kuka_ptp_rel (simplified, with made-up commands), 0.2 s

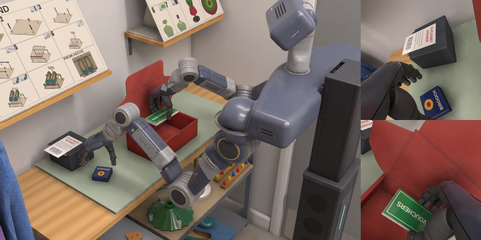R joints 6 59 -50 92 20 -102 48, 542 -13 148, 0 0 -100, 100 1 0, 53, tips 15 11 124, 21 79 125, 4 79 125, -13 79 122, -27 75 109. L joints 4 37 -1 90 -14 -92 20, 582 271 79, 0 0 -100, -88 -47 0, 82, tips 15 2 125, 21 -95 125, 4 -96 125, -12 -96 122, -28 -97 106. Torso joints 544. Base. Camera -407 1090 1033, 52 -67 -53, -79 -61 0

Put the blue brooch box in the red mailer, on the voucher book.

R: PTP_REL {A1 0.18, A2 -1.08, A3 -0.55, A4 -0.31, A5 -0.76, A6 0.84, A7 0.16}
R: GRIP(38.4)
L: PTP_REL {A1 -0.05, A2 -0.93, A3 -0.01, A4 -0.07, A5 -0.04, A6 0.95, A7 0.29}
L: GRIP(74.3)
L: SET_thumb({thumb_x -0.2, thumb_y -3.2, thumb_z 0.2})
L: SET_index({index_x 0.0, index_y 5.0, index_z 0.0})
L: SET_middle({middle_x 0.0, middle_y 5.4, middle_z 0.0})
L: SET_ring({ring_x 0.0, ring_y 4.8, ring_z 0.0})
L: SET_little({little_x 1.1, little_y 4.5, little_z 1.7})
